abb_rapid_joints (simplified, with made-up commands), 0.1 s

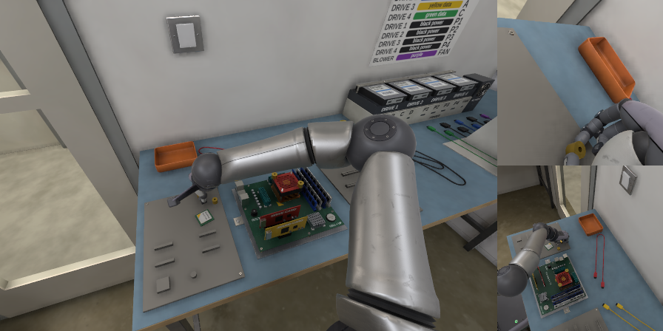R joints 126 44 47 111 69 52 -103, 538 -129 -1, 0 0 -100, 100 -5 0, 5, tips 15 26 90, 15 49 92, 6 37 54, -8 36 49. Torso joints 654. Base. Head -30 42. Camera 123 -43 477, 64 -37 -67, -50 -87 0
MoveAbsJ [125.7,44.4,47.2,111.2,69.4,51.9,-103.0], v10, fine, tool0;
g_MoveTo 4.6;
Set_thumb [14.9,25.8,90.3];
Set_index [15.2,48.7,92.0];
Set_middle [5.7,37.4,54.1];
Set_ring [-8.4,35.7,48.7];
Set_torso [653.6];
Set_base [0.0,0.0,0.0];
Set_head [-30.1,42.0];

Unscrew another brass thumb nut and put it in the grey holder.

MoveAbsJ [125.6,44.5,47.1,111.2,69.2,51.8,-102.9], v20, fine, tool0;
g_MoveTo 5.0;
Set_thumb [14.9,24.9,90.1];
Set_index [15.2,49.6,91.7];
Set_middle [5.7,37.5,55.3];
Set_ring [-8.4,34.8,49.9];
Set_base [-0.1,-0.1,0.0];
Set_head [-30.2,42.0];
